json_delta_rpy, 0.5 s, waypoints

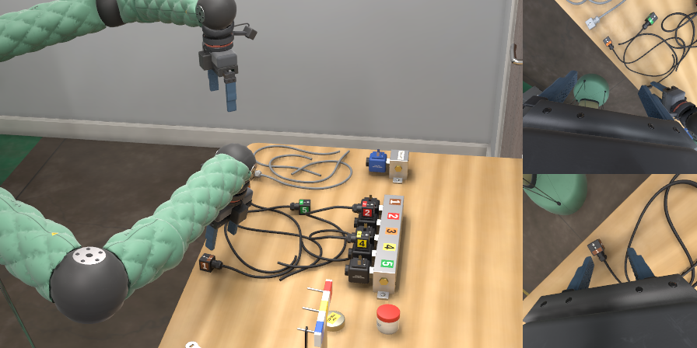R 644 -347 78, -12 24 -96, 88 47 1, 61. L 745 -113 295, 0 0 -100, 0 -100 0, 110. Camera 204 -1808 1148, 30 80 -52, 93 -37 -4

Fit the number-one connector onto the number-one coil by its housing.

{"right": {"position": {"x": -33.4, "y": 1.5, "z": -20.7}, "rotation": {"roll": -0.4, "pitch": -0.2, "yaw": 16.5}, "grip": 0.58}, "left": {"position": {"x": -0.1, "y": 0.3, "z": -0.2}}}
